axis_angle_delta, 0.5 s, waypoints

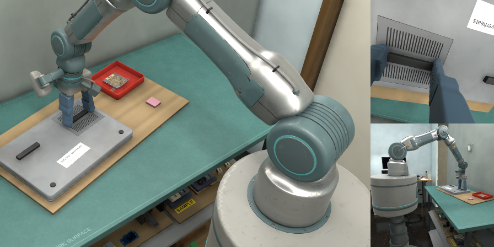R 652 144 846, -1 10 -99, -23 97 10, 68. Base. Camera -282 661 1818, 51 -53 -67, -66 -75 9

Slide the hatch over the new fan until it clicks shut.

position: -0.2 -0.1 -0.9; rotation: 0.01 1.00 -0.02 1.9; gripper: 6.4
base: 0.0 0.0 0.0
